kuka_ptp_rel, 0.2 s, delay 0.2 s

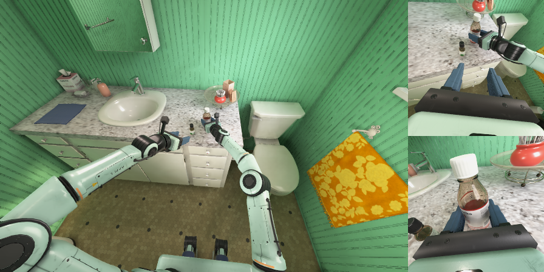R joints -5 66 28 43 64 -2 67, 717 47 58, 86 43 -26, 45 -89 1, 52. L joints 85 12 101 111 141 -16 4, 453 149 179, 74 -35 -58, -42 -91 0, 54. Torso joints 263. Camera 35 7 672, 66 6 -75, 8 -100 0

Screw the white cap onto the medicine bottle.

R: PTP_REL {A1 0.11, A2 0.13, A3 0.29, A4 -0.05, A5 -0.13, A6 -0.06, A7 -0.15}
R: GRIP(41.9)
